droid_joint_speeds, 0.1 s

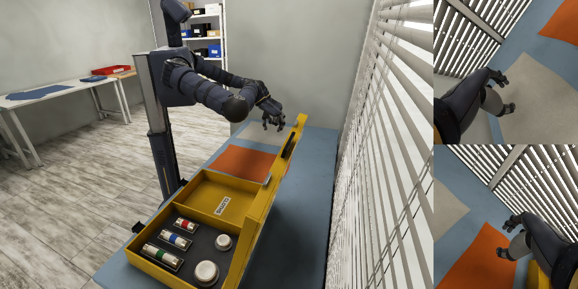R joints 69 45 -84 121 -145 100 -86, 495 -195 166, -2 -9 -100, 91 -40 2, 47, tips 15 17 125, 23 78 125, 6 78 125, -10 40 65, -22 39 59. L joints 55 27 -72 97 35 -66 28, 565 41 103, 9 14 -99, -79 61 2, 48, tips 15 -17 124, 23 -80 125, 6 -80 125, -10 -40 65, -21 -39 59. Torso joints 754. Base. Camera 248 -1157 622, -3 88 -48, 100 -1 -7

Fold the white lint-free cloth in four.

[0.10, -0.57, -0.42, -0.39, -0.09, -0.10, 0.44, 0.58, 0.000, 0.086, 0.000, 0.000, -0.057, -0.010, 0.000, -0.051, -0.010, -0.002, 0.000, -0.025, 0.009, 0.000, -0.013, -0.07, 0.35, 0.18, -0.36, 0.41, 0.52, -0.31, 0.53, 0.000, -0.021, 0.001, -0.004, -0.012, 0.000, 0.000, -0.017, 0.000, 0.000, 0.000, 0.000, 0.000, 0.000, 0.000, -0.012, 0.000, 0.000, 0.00]
